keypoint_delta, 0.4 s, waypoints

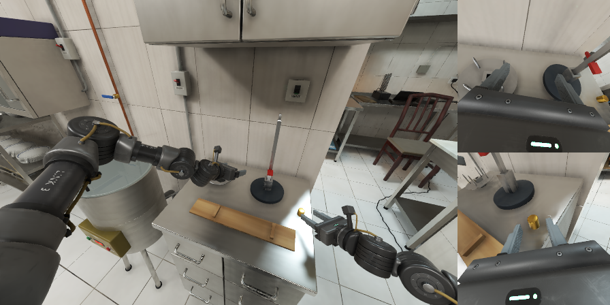R 313 528 377, -30 42 86, 94 0 33, 49. L 25 447 565, 54 46 70, 81 -6 -58, 93. Base. Camera 1430, 0 54 84, 100 0 0

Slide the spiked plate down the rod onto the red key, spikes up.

R500500501500500498499500499 L387555544539448455554440515
